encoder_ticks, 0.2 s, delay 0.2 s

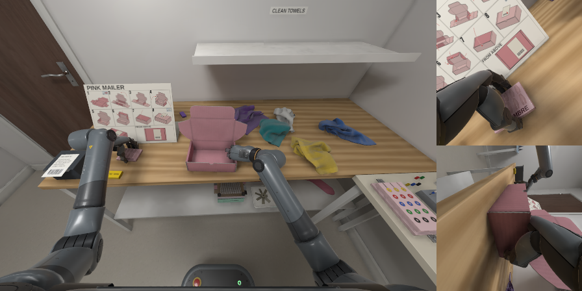R joints 6 16 -19 112 43 -49 -80, 600 -78 28, 77 9 -63, 3 99 17, 5, tips 14 36 122, 24 58 123, 6 59 125, -14 43 57. L joints 17 26 14 90 32 -76 -13, 605 439 16, 0 -1 -100, -99 11 0, 72, tips 17 -4 124, 28 -92 125, 6 -93 124, -17 -93 121. Torso joints 608. Base. Head 0 46. Camera 128 0 564, 70 0 -72, 0 -100 0
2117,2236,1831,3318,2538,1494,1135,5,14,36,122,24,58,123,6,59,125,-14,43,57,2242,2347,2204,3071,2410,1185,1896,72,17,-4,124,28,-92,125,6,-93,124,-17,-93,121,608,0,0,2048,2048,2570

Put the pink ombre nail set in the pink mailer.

2116,2236,1832,3311,2543,1500,1128,0,18,45,120,24,54,122,6,51,121,-13,42,57,2261,2351,2217,3097,2406,1132,1906,56,17,-16,124,28,-86,125,6,-89,125,-17,-91,121,607,0,0,2048,2046,2570
